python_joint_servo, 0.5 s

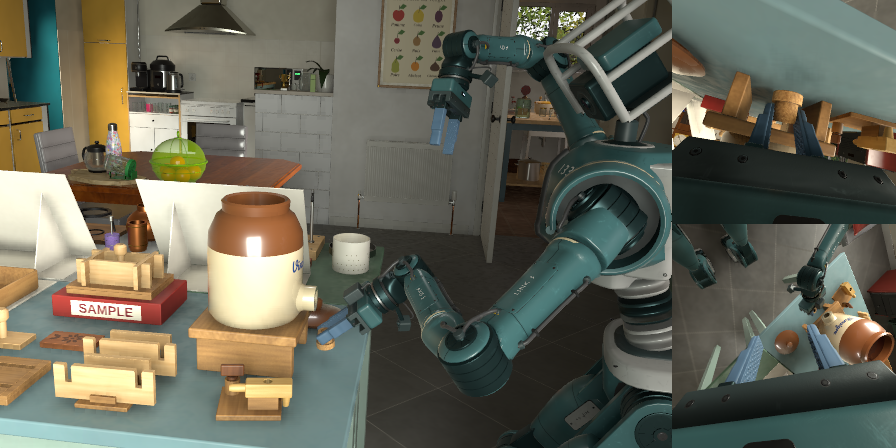R joints 149 24 -114 98 -29 71 -107, 366 -7 411, 3 36 -93, 21 91 36, 58. L joints 39 44 -60 117 5 -84 83, 518 224 57, 75 22 -62, -34 94 -7, 26. Torso joints 368. Camera 99 1275 569, 35 -90 -25, -93 -37 4
right.servo_j([2.606, 0.423, -1.996, 1.708, -0.505, 1.232, -1.872])
right.gripper.move(0.058)
left.servo_j([0.674, 0.774, -1.054, 2.045, 0.081, -1.471, 1.448])
left.gripper.move(0.026)
torso.move(0.368)

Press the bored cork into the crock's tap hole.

right.servo_j([2.453, 0.708, -2.169, 2.104, -0.572, 0.542, -1.702])
left.servo_j([0.777, 0.620, -0.769, 1.934, 0.754, -1.609, 1.519])
left.gripper.move(0.001)
